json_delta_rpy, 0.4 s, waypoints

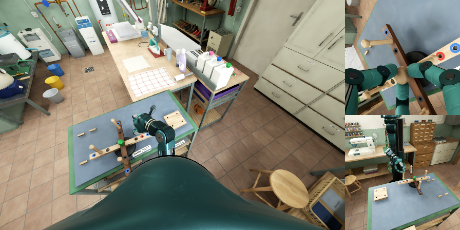R 431 179 235, 35 56 -75, -63 -45 -63, 17, tips 0 -16 152, 15 8 151, -15 9 152. Base. Camera 102 -4 793, 57 -3 -82, -5 -100 0

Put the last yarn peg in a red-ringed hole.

{"arm": {"position": {"x": 1.3, "y": -0.1, "z": -13.2}, "rotation": {"roll": 1.1, "pitch": 0.5, "yaw": 0.0}, "grip": 0.02, "thumb": {"thumb_x": 0.0, "thumb_y": 20.0, "thumb_z": -11.0}, "index": {"index_x": -25.8, "index_y": -14.3, "index_z": -18.0}, "middle": {"middle_x": 26.0, "middle_y": -15.4, "middle_z": -18.2}}, "base": {"forward": 0.1, "left": 0.0, "turn_left": 0.0}}
